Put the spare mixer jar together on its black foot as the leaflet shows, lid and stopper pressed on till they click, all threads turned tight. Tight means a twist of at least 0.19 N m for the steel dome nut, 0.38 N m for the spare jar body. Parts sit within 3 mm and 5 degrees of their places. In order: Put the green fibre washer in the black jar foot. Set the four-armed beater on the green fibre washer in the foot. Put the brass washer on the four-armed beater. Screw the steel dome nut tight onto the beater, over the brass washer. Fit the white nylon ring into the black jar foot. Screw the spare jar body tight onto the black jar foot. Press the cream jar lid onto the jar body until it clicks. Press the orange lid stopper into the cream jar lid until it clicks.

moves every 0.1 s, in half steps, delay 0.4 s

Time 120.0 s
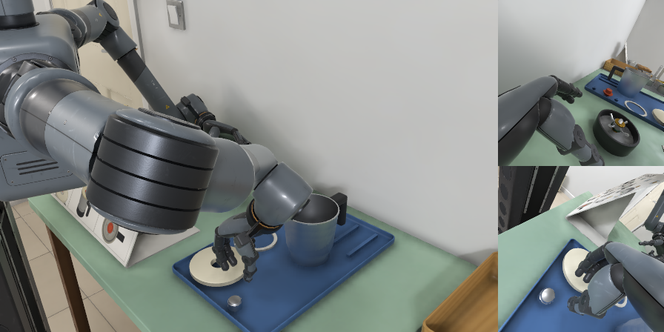C527 R488641417501600501431500573036t517521624i526573625m506573625r487540567e478545335 L479639534502556417400509504096t517513622i529394623m506393625r487460567e397551568

R500500500
hold
hold
R498504498500506500500
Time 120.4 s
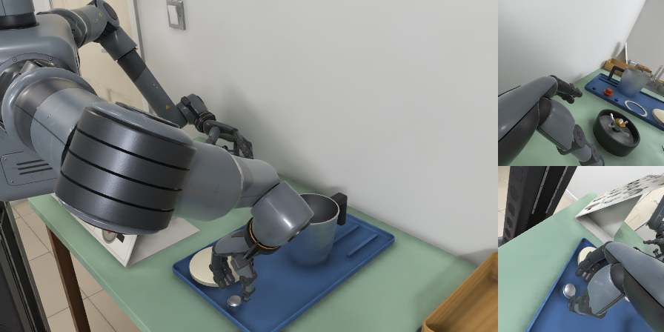C527 R488644410500600501432500573036t517521624i526573625m506573625r487540567e473543332 L479639534502556417400509504096t517513622i529394623m506393625r487460567e397551568

R496506496500512500500
R497506494500516500500
R497506494500516500500
R496508496500510500500
R498510498
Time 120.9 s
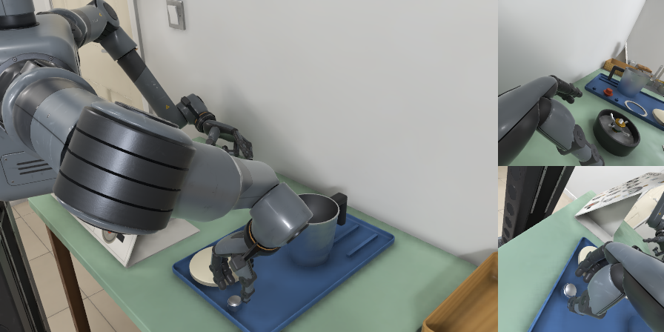C527 R487644410500600500434500575036t517521624i526573625m506573625r487540567e473543332 L479639534502556417400509504096t517513622i529394623m506393625r487460567e397551568

R500512500
R500512500
R500510500
R500510500
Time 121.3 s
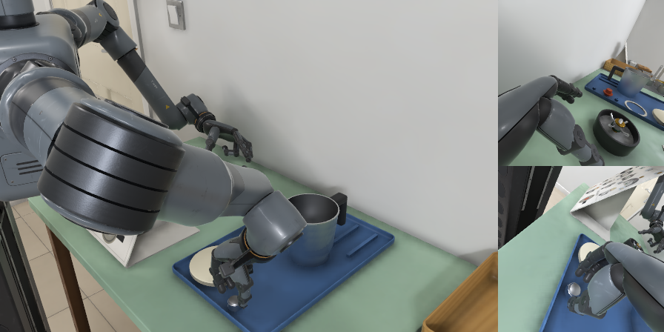C527 R487645409500600500441500581036t517521624i526573625m506573625r487540567e471542331 L479639534502556417400509504096t517513622i529394623m506393625r487460567e397551568

R500510500
R500510500
R500510500
R500512500
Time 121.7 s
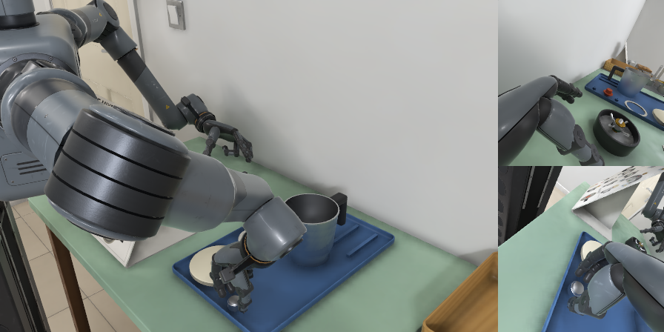C527 R487648409500600500441500581036t517521624i526573625m506573625r487540567e472543331 L479639534502556417400509504096t517513622i529394623m506393625r487460567e397551568

R500512500
R500500500
R500500498
hold
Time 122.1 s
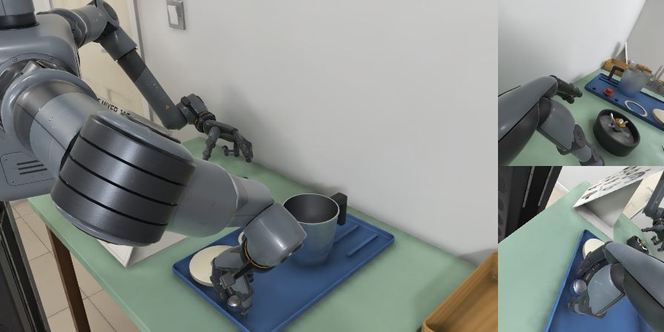C527 R487651409500600500441500581036t517521624i526573625m506573625r487540567e473545332 L479639534502556417400509504096t517513622i529394623m506393625r487460567e397551568

hold
hold
hold
Rt500503500i500497500m500498500
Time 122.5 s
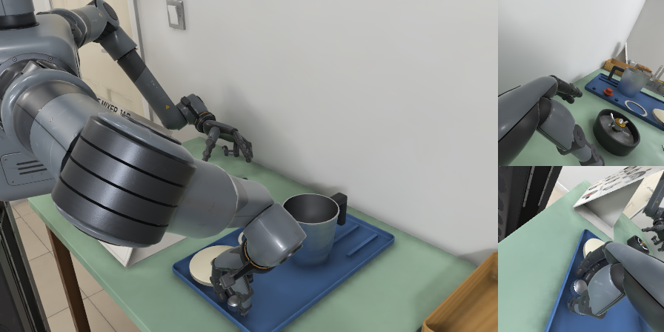C527 R487651409500600500441500581036t517520624i526573625m506573625r487540567e473545332 L479639534502556417400509504096t517513622i529394623m506393625r487460567e397551568

Rt500508500i499492500m500492500
Rt500502500i500499500m500499500
Rt500506499i500497499m500498499r500500499
Rt501510498i500495499m500496499r500500497
Rt501511498m500494499
Ri500496499r500500497
Rt500508498i500496499m500495499r500500497
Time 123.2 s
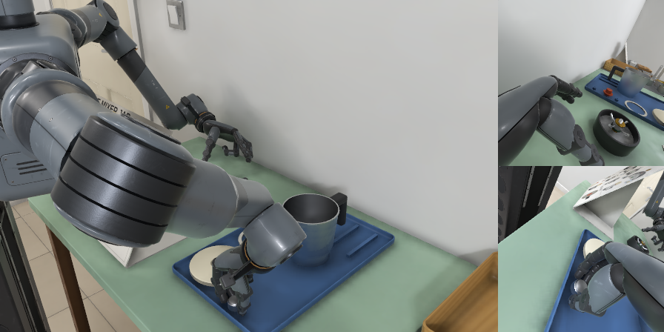C527 R487651409500600500441500581027t517525624i526569625m506569625r487540567e473545332 L479639534502556417400509504096t517513622i529394623m506393625r487460567e397551568

R500498500i500496499r500500497
R500484500t500506499m500496499r500500497
R500466502r500500497
R501452508500492500500t500505499i500498500
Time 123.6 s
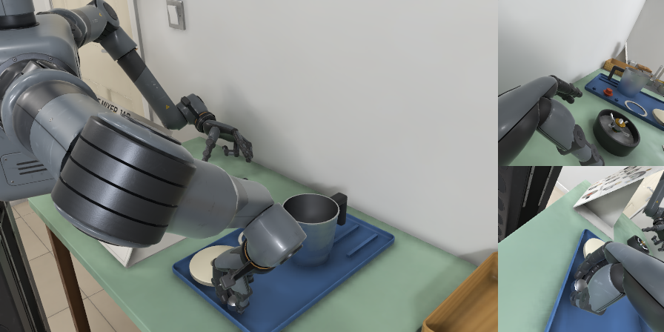C527 R487651409500600500441500581020t517530623i525566624m506567624r487540564e473545332 L479639534502556417400509504096t517513622i529394623m506393625r487460567e397551568

R502448516500480500500m500497499r500501498
R507454537500466500500
R510466561500456502500t501506498r500501499
R514478588500448502500t501507498i500497499m500496498r500501499
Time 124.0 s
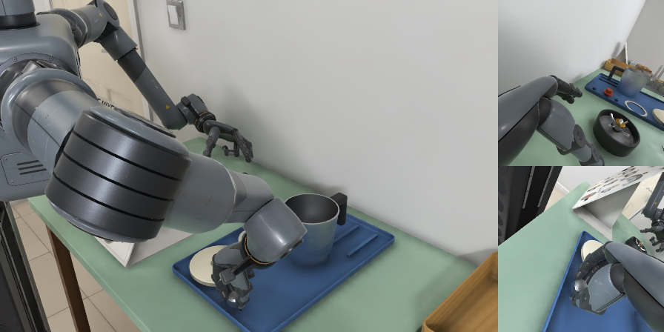C527 R487647409500600500441500581020t517530623i525566624m506567624r487540560e471543331 L479639534502556417400509504096t517513622i529394623m506393625r487460567e397551568

R512486606500444500500t501508498i500496499m500495498r500501499e592558587
R507492617500442500500r500501499
R503496621498444500500t500509498r500501499
R499498622500446500500
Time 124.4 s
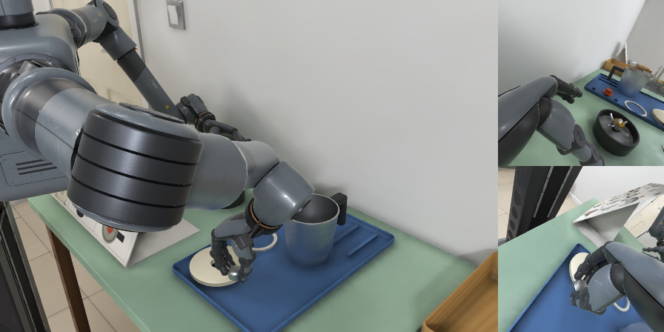C527 R488637417500600500424500565020t517530623i525566624m506567625r487541558e477545335 L479639534502556417400509504096t517513622i529394623m506393625r487460567e397551568

R495498622500446500500e550536647
R491498622500446498500e534524654
R487498621500448498500e516518654
R481496621500450500500e498514654
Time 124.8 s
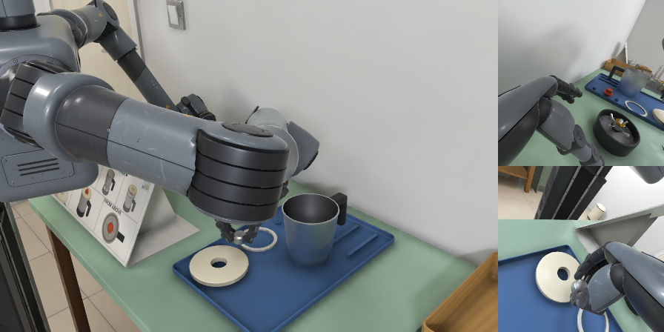C527 R490635442500600500403500526019t517530623i525566624m506567624r486542557e496558358 L479639534502556417400509504096t517513622i529394623m506393625r487460567e397551568

R477494620502450500500e480508653
R475494614502452498500e464502647
R474494606502456498500e451496638
R473498592502462498500
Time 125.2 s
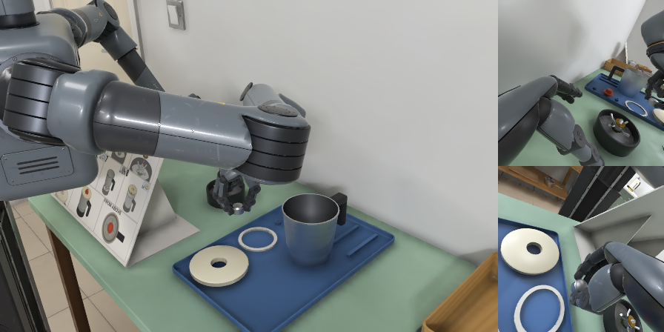C527 R488635468500600499401500485019t517530623i525566624m506567624r486543556e504564392 L479639534502556417400509504096t517513622i529394623m506393625r487460567e397551568

R477502574500470498500
R483508551500484498500
R489514531e468496539
R497512514e486492519
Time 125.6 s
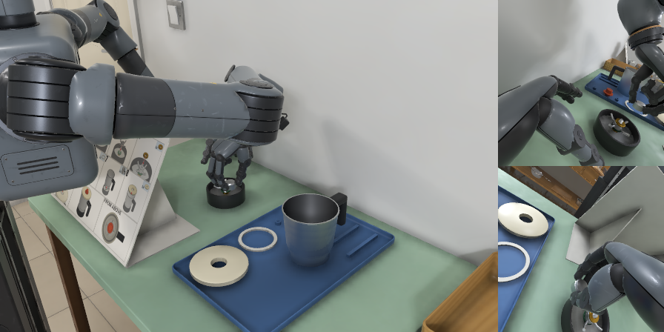C527 R484634491499600499411499454019t517530623i525566624m506567624r486543556e496565425 L479639534502556417400509504096t517513622i529394623m506393625r487460567e397551568

R500504504502500500500
R500500500502500500500
hold
hold
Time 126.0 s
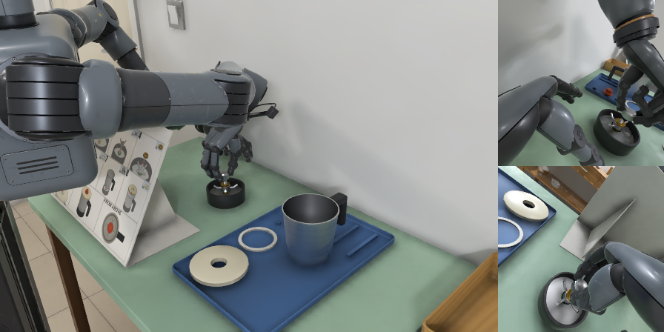C527 R479636506500600499421499439019t517530623i525566624m506567624r486543556e485565441 L479639534502556417400509504096t517513622i529394623m506393625r487460567e397551568

R502504500
R504508500e495496506
R502508500e495492506
R500504500e497492506
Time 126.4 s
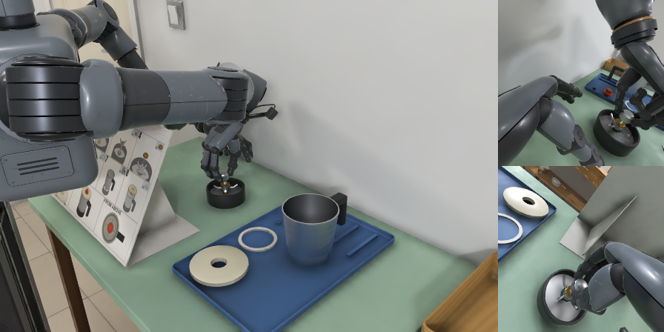C527 R478636506500600500421500439019t517530623i525566624m506567624r486543556e485564441 L479639534502556417400509504096t517513622i529394623m506393625r487460567e397551568

R500504500e498494504
hold
R500502500
R500504498t501508498
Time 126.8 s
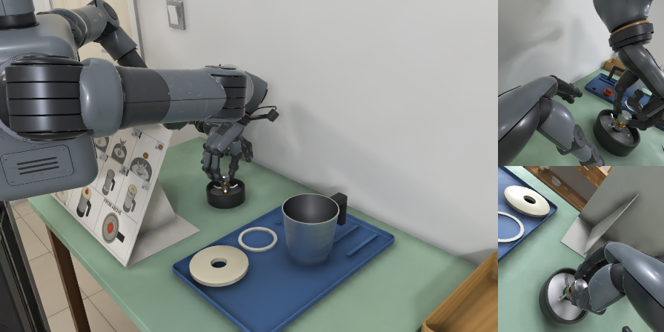C527 R479638506500600500421500439019t517530623i525566624m506567624r486543556e484564442 L479639534502556417400509504096t517513622i529394623m506393625r487460567e397551568

R500504498t501506499i500497500
R500504500t501505499i500498500m500496499
Rt501506499
R500498500t501507498i500497499
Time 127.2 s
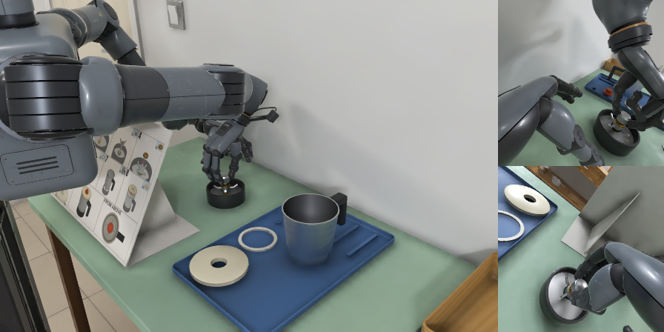C527 R479638506500600500421500439019t517530623i525566624m506567624r486543556e484563443 L479639534502556417400509504096t517513622i529394623m506393625r487460567e397551568

Rt501508498m500495499
hold
R500500498
hold
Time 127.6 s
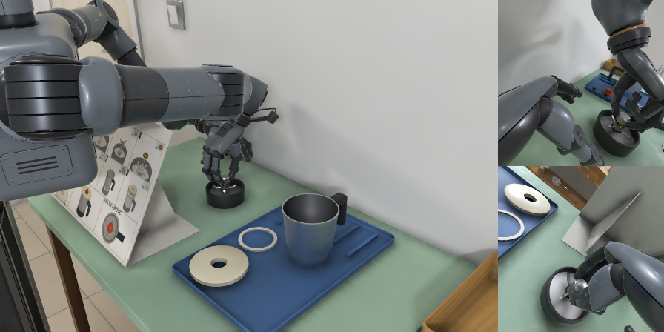C527 R479639506500600500421500439020t517530623i525566625m506566624r486543556e483563443 L479639534502556417400509504096t517513622i529394623m506393625r487460567e397551568

hold
R500500500t500505499i500498500m500496499 L501516486
L503530470
L504534458
L504532452
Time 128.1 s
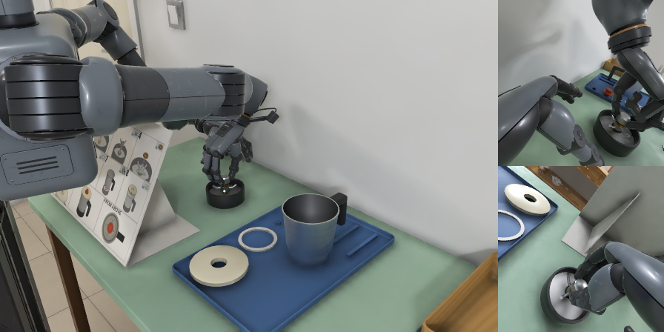C527 R479639506500600500421500439019t517530623i525566624m506566624r486543556e484563443 L479639534502556417400509504096t517513622i529394623m506393625r487460567e397551568

L501528448
L499522446
L499516444
L497512447
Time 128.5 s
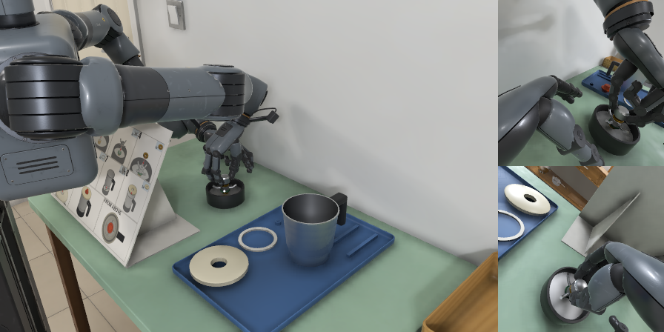C527 R479639506500600500421500439020t517530623i525566625m506567625r486543556e484563443 L480645527501556417400509504096t517513622i529394623m506393625r487460567e399555568

L498508458
L499506470
L499502484
hold
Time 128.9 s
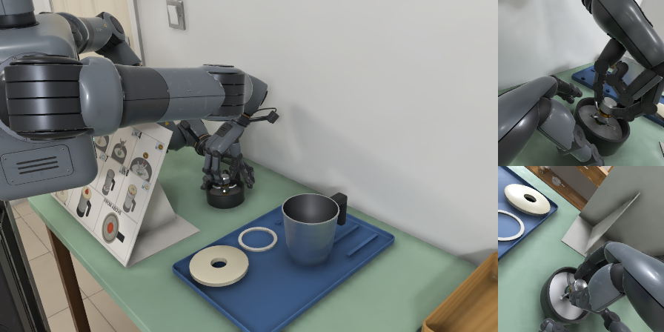C527 R479639506500600500421500439020t517530623i525566625m506566625r486543556e484563443 L480650515501556417400509504096t517513622i529394623m506393625r487460567e400560567

hold
Lm500503500
Lm500508500
Lt500499500m500502500
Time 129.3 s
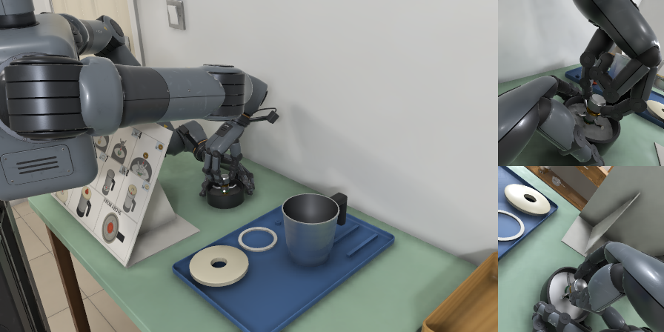C527 R479639506500600500421500439020t517530623i525566625m506567625r486543556e484563443 L480651510502556417400509504096t517514622i529392623m506393625r487460567e400562567

Lt500491503i500505502m500501501r500500499
Lt500482504i499509503m500504501r500500497
Lt501476505i499512504m500509501
Rt500507498i500497499m500496498 Li499513504r500500497
Rt500508498i500496499m500495498 Lt502480504r500500497
Rt500509497 Li499514504r500500497
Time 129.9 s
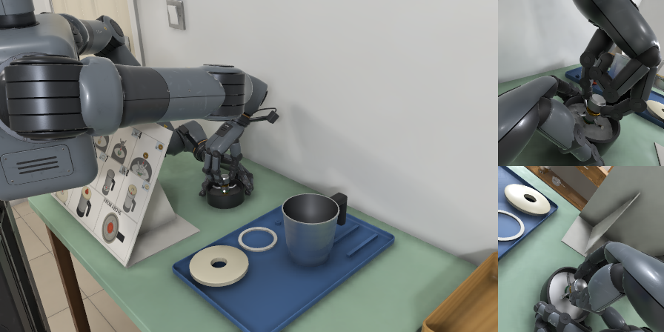C527 R479639506500600500421500439020t517530623i525566625m506567625r486543556e484563443 L480651510502556417400509504096t517514621i529393623m506397625r487460566e400562567

Lr500500497
hold
Rt499508498 Li499512503r500499497
hold
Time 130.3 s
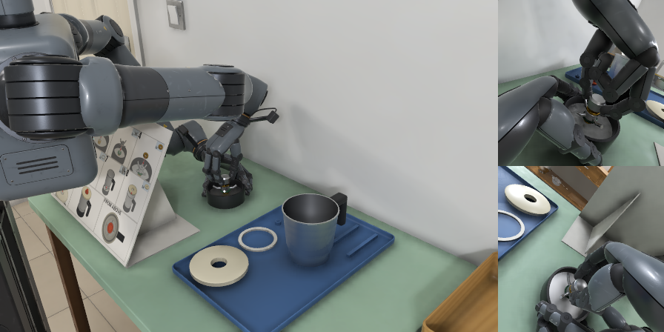C527 R479639506500600500421500439019t517530623i525566625m506566624r486543556e484563443 L480651510502556417400509504094t516507623i529393623m506400626r487460563e399562567

hold
R498500500500546500500t500510497i500495498m500494498 Lr500499499
R498500498500592500500t500513496i500494498m500493497e559504425
R500500498502610500500i500494498
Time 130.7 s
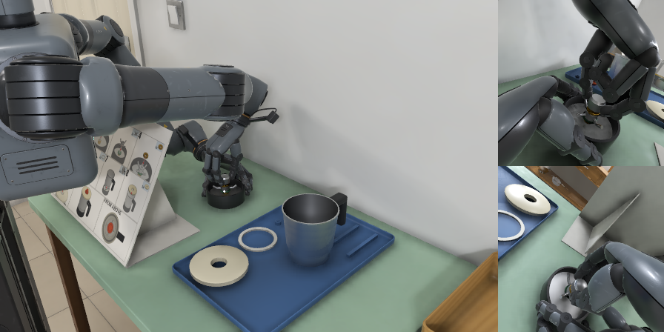C527 R479639506500600500421500439019t518530623i525566625m506566624r486543556e484563443 L480651510502556417400509504094t516508623i529394624m506400626r487460560e399562567

R500500498502610500500t500511497i500495499m500494498e562492397
R498500498502610500500t501512497i500494499m500493498
R498500500502608500500t501510497i500495499m500495498e541472407 L500500496
R500502502502594500500t500504499i500499499m500498499
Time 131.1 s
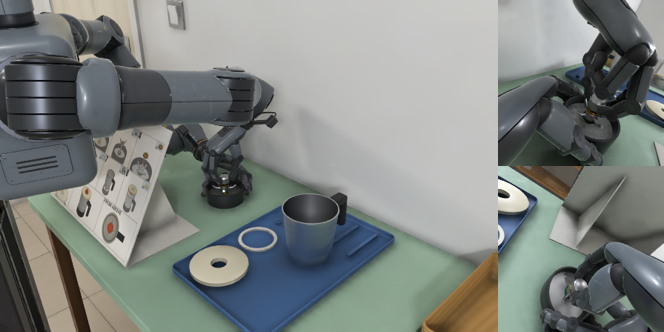C527 R479639506500600499405500469019t517530623i525565624m506566624r486543556e490564435 L479651510502556417400509504094t516509623i529395624m506400626r487458557e400562567

R500500502502578500500t500499500i500501500m500501500e517434467
R500500504502570500500i500502500m500502500e506396505 Le500502500
R500500502502544502500t500499500i500502500m500502500e498418518
R498498502502512502500t500499500i500503500m500503500
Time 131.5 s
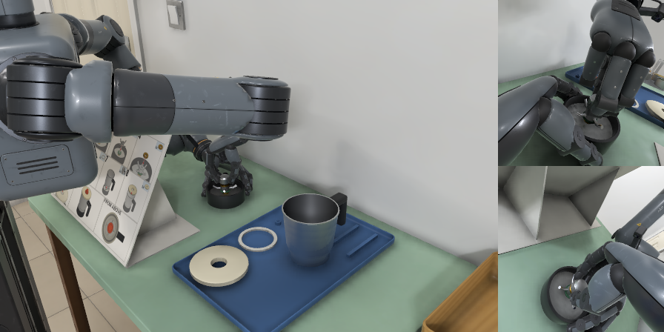C527 R479639506501600499413501549019t517530623i525565624m506566624r486543556e502560414 L480651510502556417400509504094t516509623i529395624m506400625r487458557e400562567

R500500500500478500500t500495500i500505500m500505500r500499502e503546486
R502502498500448500500t500494500m500504501r500499505e502596482
R504500498500432502500t500494500r500498506
R502498500500416502500t500498500i500501500r500498506
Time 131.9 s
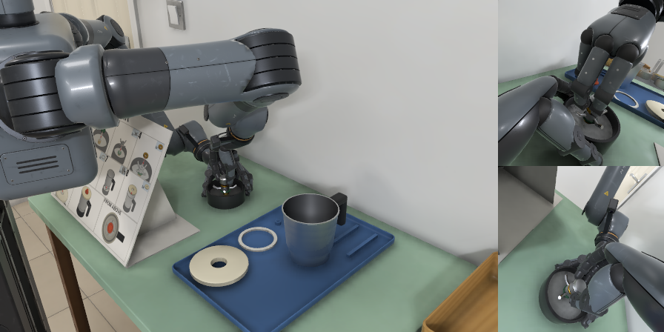C527 R478639506500600499446501584024t517527623i525567624m506568624r486543556e504543412 L480651510501556417400509504094t516509623i529395624m506400625r487458557e400561567

R500498502500400500500r500499505
R498500502498392502500i500501500e455524598
R500498502498390502500r500500502
R500496504498388500500
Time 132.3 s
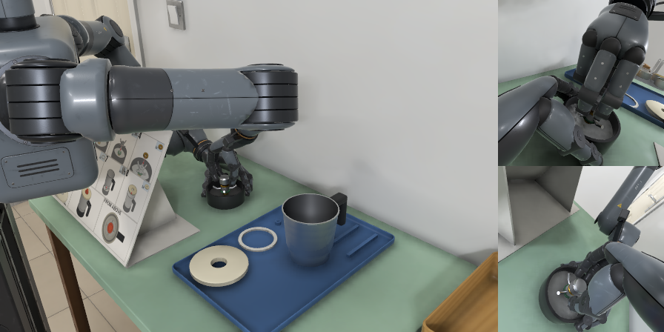C527 R479639506501600500427501569033t517522623i526571624m506572624r487542560e503557411 L480651510502556417400509504094t517509623i529396624m506400625r487458557e399562567

R498498502498388500500r500500501e427498598
R498498502498388500500
R500498502498388500500t500501500m500499500
R498498502498388498500t500507500i499494500m500493500e454490546
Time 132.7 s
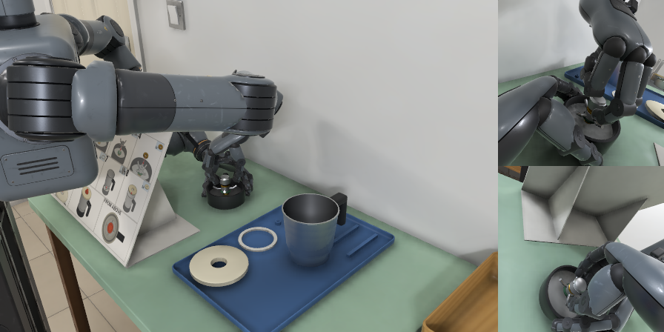C527 R479639506500600501400500491035t517521623i526573624m506573625r487540566e494564429 L480651510502556417400509504094t517509623i529396624m506400625r487458557e400562567

R498498502498390498500t500511500i499489500m500489500
R500498502498422500500m500495500
R500498502498468500500t500499500i500501500m500500499
Rt501502499i500501499m500499498r500500498
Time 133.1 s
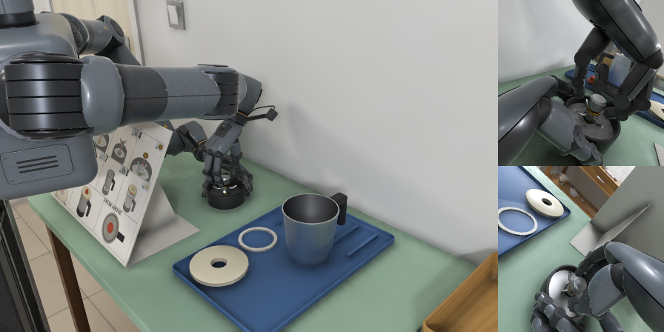C527 R479639507499600501441500420035t517521623i526573624m506572625r487540567e480564447 L480651510502556417400509504094t517509623i529396624m506400625r487458557e400562567

R500500500t501508497i500497498m500495497r500500497
R500500498500534500500t501511496i500495498m500493497r500500497e500500496
R500500498502578500500t501511497i499493499m500491498r500500497
R502500498502604500500t501509498r500500497
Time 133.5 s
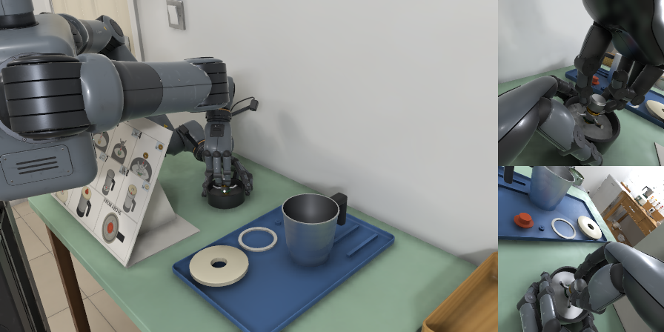C527 R479639507499600500492500400021t517529624i525567625m506567625r487540567e476562450 L480651510502556417400509504094t516508623i529395624m506400625r487458557e400562567

R502500496500610500500t501510498r500500497e544506460 Lt502483503i500510503m499507501r500499499
R500500496500610500500t501510497m500492497r500500497
R500500498500610500500r500500497e568504420
R498502498502612502500
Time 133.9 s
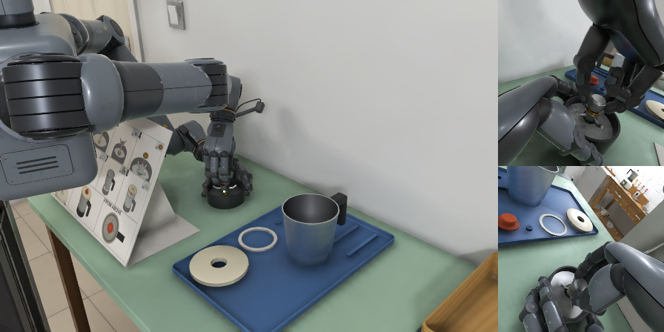C527 R479639507500600500465500406019t517532622i525567624m506567624r487540563e477563449 L480651510502556417400509504094t516508623i529396624m506400626r487458557e400562567

R498502498502612502500t501511497r500501498e564498396
R498500498502612500500
R498500500502610500500t501511497m500494498r500501499e545474402
R498500500502598500500t500505499i500498499m500497499
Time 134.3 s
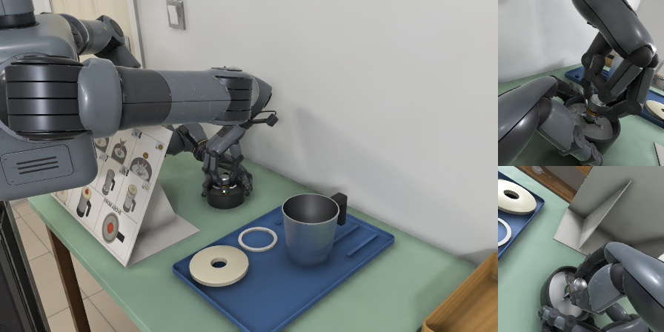C527 R479639506501600499407501462018t517531623i525566624m506566624r487540559e489564437 L480651510502556417400509504095t516509623i529395624m506400626r486457556e400562567

R498500502502580500500t499500500i500501500m500501500r500499501e521450452
R498500504504572500500t500499500e511414489
R498500502504554502500t500499500i500502500m500502500e501406510
R498498500502524502500t501499499i500502500m500503500
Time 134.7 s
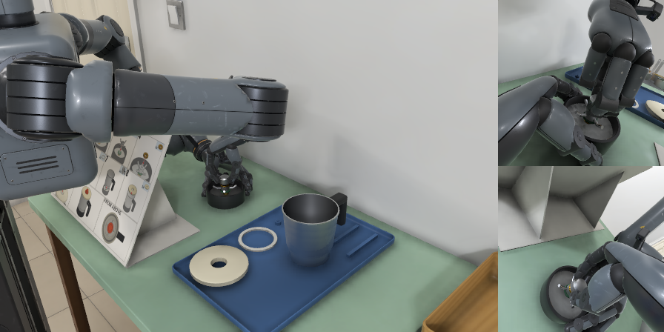C527 R479639506501600499410501544018t518530623i525566624m506565624r487541557e501561415 L480651510502556417400509504095t516509623i529395624m506400626r486457556e400562567

R498500500500490500500t501498499i500504500m500505500e503516494
R500502500500458500500t500495500i500504500m500505500r500500504e501580484
R502502498500440502500t500495500r500499505e494596495
R502502498500428502500t500496501r500500506 Lt503484503m499506500
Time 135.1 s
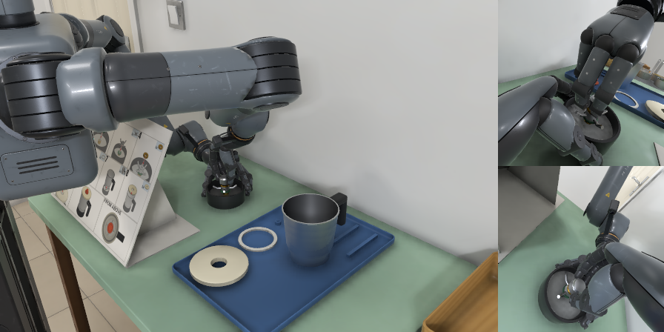C527 R479639506500600500445500584023t517527623i525567624m506566624r487540558e504545411 L480651510502556417400509504095t516509623i529395624m506401626r486457556e400562567

R502500500498412500500i500501500r500500504
R500498502498396500500r500501503
R500498502498390500500e452514604
R500498502498390500500r500500501
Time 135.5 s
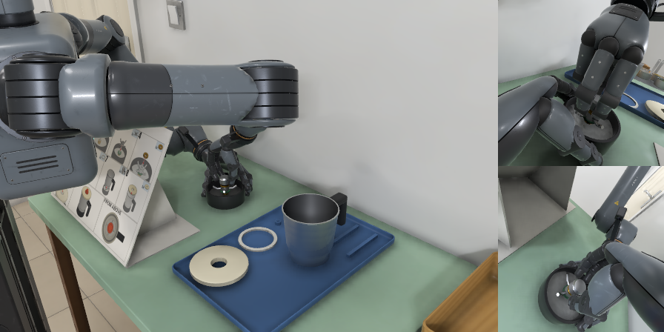C527 R479639506500600500427500568033t517522623i526572624m506572624r487540562e503557410 L480651510502556417400509504095t516509623i529395624m506400626r486457556e400562567

R500498502498390500500
R500498502498388500500e427492594
R502498504498388498500
R502498504498390496500t500504500i500497500m500497500
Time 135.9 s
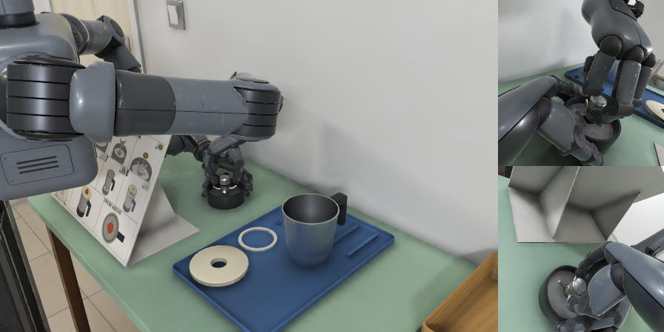C527 R479639506500600501400500501035t517520624i526573624m506572624r487540566e496564426 L480651510502556417401509504095t517509623i529395624m506401626r486457556e400562567

R500498502498390496500t500510500i499491500m500491500e462486537
R502498502498404498500t500502499i500499500m500500501
R502498502498444498500t500504499i500499500m500500499r500500499 Lt501484503i500511503m499506500
Rt500508498i500498499m500498498r500500497
